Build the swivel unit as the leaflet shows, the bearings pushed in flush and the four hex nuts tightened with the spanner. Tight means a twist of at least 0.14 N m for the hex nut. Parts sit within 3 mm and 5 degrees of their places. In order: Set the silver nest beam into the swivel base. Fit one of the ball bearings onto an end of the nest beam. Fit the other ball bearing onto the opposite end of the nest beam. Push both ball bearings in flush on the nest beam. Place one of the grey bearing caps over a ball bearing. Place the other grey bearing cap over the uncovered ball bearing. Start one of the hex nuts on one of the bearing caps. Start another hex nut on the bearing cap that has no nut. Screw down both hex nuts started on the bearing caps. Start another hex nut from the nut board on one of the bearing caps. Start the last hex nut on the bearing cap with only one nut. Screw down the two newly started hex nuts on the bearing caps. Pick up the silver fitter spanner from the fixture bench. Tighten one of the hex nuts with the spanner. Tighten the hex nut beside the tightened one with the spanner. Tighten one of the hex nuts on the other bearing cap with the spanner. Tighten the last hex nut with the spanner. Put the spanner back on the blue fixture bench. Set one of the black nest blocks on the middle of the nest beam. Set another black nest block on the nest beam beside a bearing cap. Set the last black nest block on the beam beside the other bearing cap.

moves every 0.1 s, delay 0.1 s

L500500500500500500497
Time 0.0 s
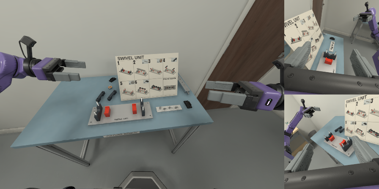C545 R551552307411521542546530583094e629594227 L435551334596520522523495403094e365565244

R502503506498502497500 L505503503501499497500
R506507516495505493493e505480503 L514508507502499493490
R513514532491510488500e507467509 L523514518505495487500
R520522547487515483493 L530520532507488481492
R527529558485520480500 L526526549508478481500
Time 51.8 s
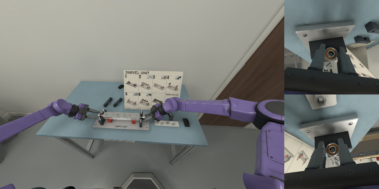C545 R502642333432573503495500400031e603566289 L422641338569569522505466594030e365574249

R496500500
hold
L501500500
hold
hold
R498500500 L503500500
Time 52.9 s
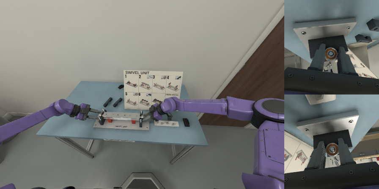C545 R500642333432573503495500400040e602566291 L424641338569569522505465594039e365573250

hold
R498500501
R501500501 L499502500
R504501501 L496503500
R508501500 L492504501
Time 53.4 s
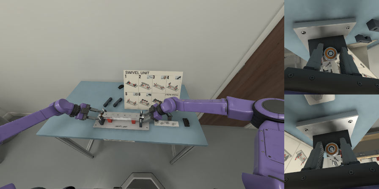C545 R500642333432573503495500400041e602566291 L424641338569569522505466594040e365573250

R510501499 L491503501
R508501499 L493502501
hold
hold
R500500500
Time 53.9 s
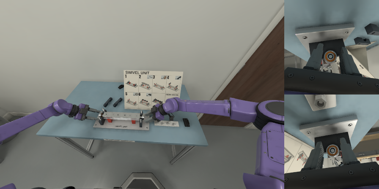C545 R503642333432573504495500400041e604566289 L421642338569569521505466594040e365573250

R500500500500500500475 L500499500500500500475
L500499500
hold
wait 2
R497500500 L503500500
R495500500 L505500499
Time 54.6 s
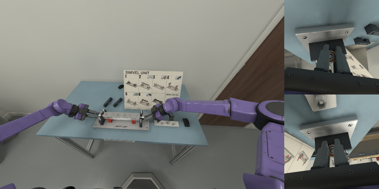C545 R503642333432573504495500400016e604566289 L421642338569569521505466594015e365573250

R493500500 L507500499
R493500500 L508500499
R492499500 L508500500
R492499500 L508500500
hold
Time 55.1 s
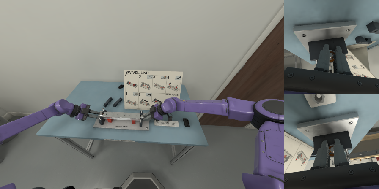C545 R500642333432573503495500400016e602566290 L424642338569569521505466594015e365573251

hold
hold
hold
R503499500 L494498499
R509498499 L485496500501501500503
R515497499 L474493505506505505500
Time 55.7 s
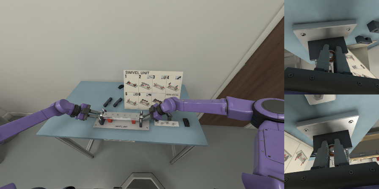C545 R500642333432573504495500400016e601566291 L423642338569569521505466594017e365573251

R517497498 L470489511512511512506
R512497499 L474485521520520522500
R507499500 L482483531527529530506
L491483540530536534500
L498484544531539536506
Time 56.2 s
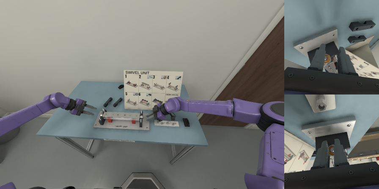C545 R505641333432573504495500400016e606566288 L413637345555580524537451579030e366571252

L503485546529541535500
L508486545528543535500
L513487545526545534500
L518489544525546534500
L523495541523546532500
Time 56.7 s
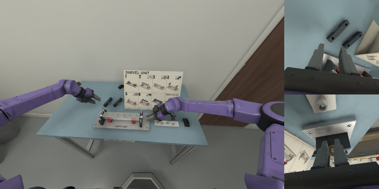C545 R505641333432573504495500400016e606566288 L415631364529590533591464518036e373561267

L526502536521544530503
L523512526516533522500
L517520516510521514500
L509518508
L504511503502504502500
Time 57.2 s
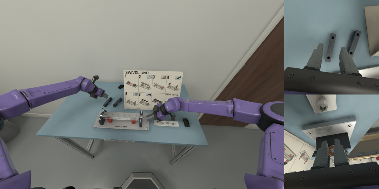C545 R505641333432573504495500400016e605566287 L423633376518589542594498466039e382558279

hold
hold
L500500499
hold
hold
L501509502
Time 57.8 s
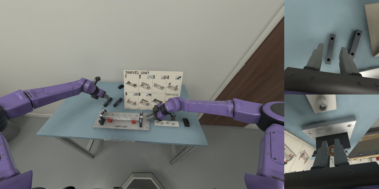C545 R505641333432573503495500400016e606566288 L424636377517588543593500463039e383559280

L502518505
L503527506
L503530506
L502528504
L501524502
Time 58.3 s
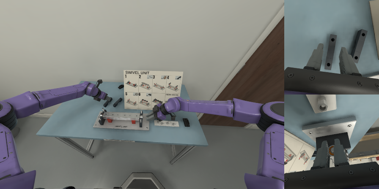C545 R505641333432573504495500400016e606566287 L425644378517589543593500463039e385562283

L501515500
hold
hold
hold
hold
L499500500500501500460
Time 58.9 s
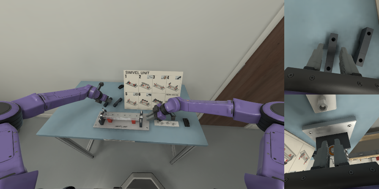C545 R505641333432573503495500400016e606566288 L426650379517588543593500463039e386564285

hold
hold
L500500500
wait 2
L500490500
L499479499
L496464496
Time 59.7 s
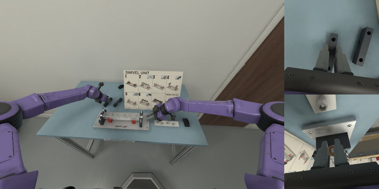C545 R505641333432573503495500400016e606566288 L425649379518588543592500462018e386564285

L492455489500500502500
L484448476501498504500
L478444464500497505500
L479445452500492505500
L485449444500489503500
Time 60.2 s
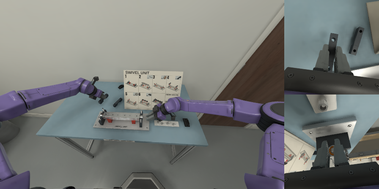C545 R505641332432573503495500400016e606566287 L422634374515589544593503463018e380556275

L502461437500483500500
L517474434500480497500
L529491439499480496500
L532506448500483495500
L525518465500489496500
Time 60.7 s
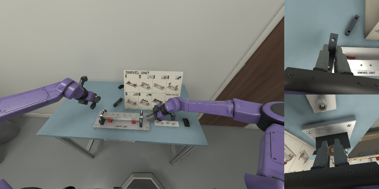C545 R505641333432573503495500400016e606566288 L422616348504588547599503485018e370555256

L516523479500494497500
L507517491
hold
hold
hold
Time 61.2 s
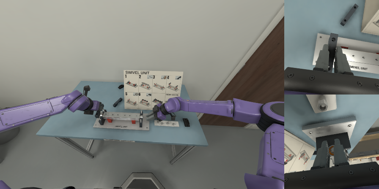C545 R505641333432573503495500400016e606566287 L429623338503588547600500495018e369557255

hold
hold
L500502500500499500500
L500505500
L500507500
L500508500500500501500
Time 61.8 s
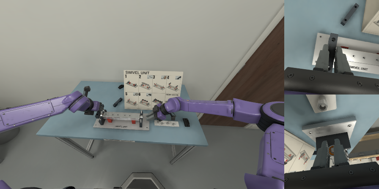C545 R505641333432573503495500400016e606566287 L429624338503588547600499496018e369557255

L500507500
L500507500
hold
hold
hold
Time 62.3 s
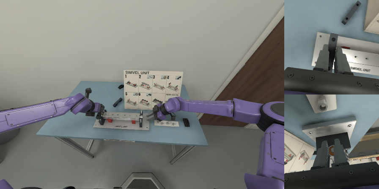C545 R505641333432573503495500400016e606566287 L429627339502588547600500496018e369557256

hold
L500504499
L499509499
L499512499
L499512500
L500512500
L501513500
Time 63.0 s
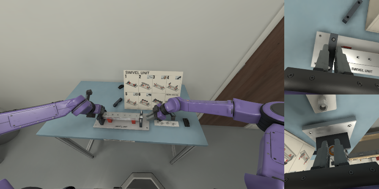C545 R505641333432573503495500400016e606566287 L428631339502588547600500495018e369558257

L501509500
hold
hold
L500501499
hold
hold
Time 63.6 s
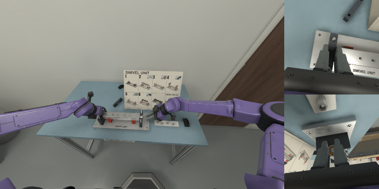C545 R505641333432573504495500400016e606566288 L429634339502588547600500496018e370558259

L500501500500500500510
L500499500500500500508
L500490500
L501479501500501500503
L504470508500503500500
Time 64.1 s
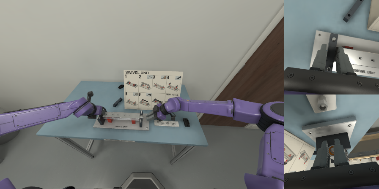C545 R505641333432573503495500400016e606566287 L429633339502588547600500496026e370558258

L508467518500507500505
L516474537500514500500
L523485554499520500505
L529499567499525500500
L531509571500527500500
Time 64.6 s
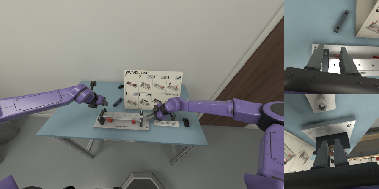C545 R505641333432573504495500400016e606566288 L434622351509589545598500479039e374552264

L530520565501525499500
L526527555502521499500
L518531539502514499500
L511530524501508499500
L505522511501504499500
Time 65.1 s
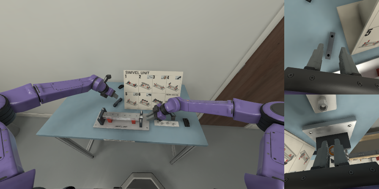C545 R505641333432573504495500400016e606566287 L445631375523589540587500451039e389555284

hold
hold
hold
hold
hold
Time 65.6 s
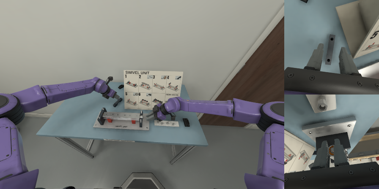C545 R505641333432573504495500400016e606566288 L445636377524588540586500449039e391558287

L501510502
L502519504
L503528505500499501500
L503530505
L502528503
L501524501
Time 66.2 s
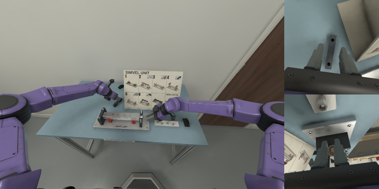C545 R505641333432573504495500400016e606566288 L446643378523589540586500449039e393561290

L500515500
hold
hold
hold
L500500500500500500461
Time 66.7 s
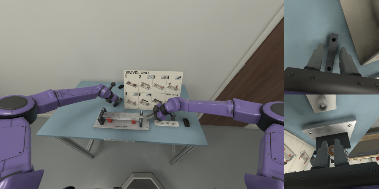C545 R505641333432573504495500400016e606566288 L446650378523588540586500450039e394564292

hold
hold
hold
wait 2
R506498494500500501500 L500490500
R514495487 L499479499
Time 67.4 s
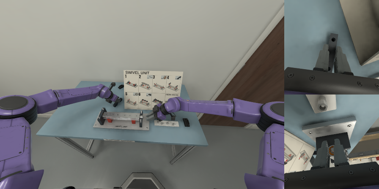C545 R505641333432573503495500400016e606566288 L446649378523588540586500450018e394564292

R525492476500499501500 L497464498501499502500
R533488468500499501500 L493454495503497505500
R538487463500499502500 L488443490505493511500
R538487463 L485435484507489515500
R532489468 L489432474509484518500
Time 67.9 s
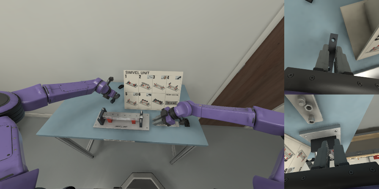C545 R517637322430571503495500400016e616565276 L444634376515588544588508453018e392556288

R525492474500499501500 L498436465511481519500
R515495484 L516449457510481515500
R507498492 L534464453509482510500
L549480452506484503500
L558493454503487498500
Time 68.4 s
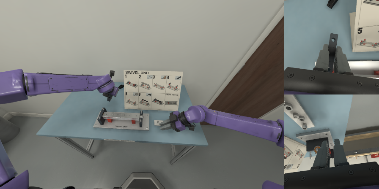C545 R525635314429570503496500400016e625568263 L448611361485582556593531479018e397535280

L565501456500489493500
L569507459498492489500
L572511461496493485500
L572514464495495483500
L568518469494496482500e526513520
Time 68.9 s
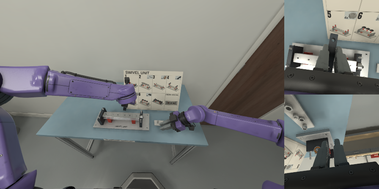C545 R525635314429571503496500400016e625568262 L475613344487584553598520493018e411530285

L559522474494498483500
L541525483495499487500
L524525490
L510518496
hold
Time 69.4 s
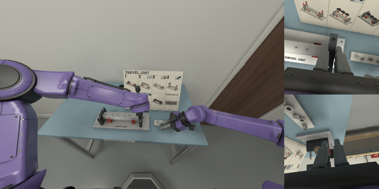C545 R525634314429571503496500400016e625567262 L495622336501588547600501495018e420536292

hold
hold
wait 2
L499502500
L499505499500499499500
L499507499
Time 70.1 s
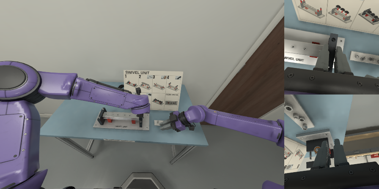C545 R525634314429571503496500400016e625567262 L495623335502588547600501495018e421537293

L500507499
L500507499
L500507499
hold
L500502500
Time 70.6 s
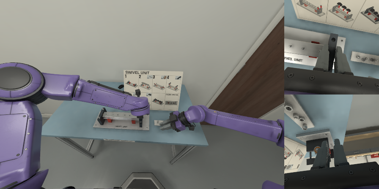C545 R525634314429571503496500400016e625567262 L495627335502588547600500496018e421539294

hold
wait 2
L501504499
L502509499
L501512499
L501512500
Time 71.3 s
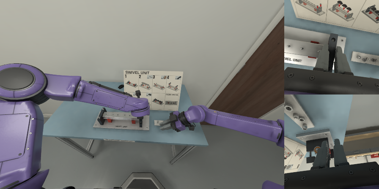C545 R525634314429571503496500400016e625567262 L495629335502588547600500496018e422540295

L500512500
L499512500
L499509499
hold
hold
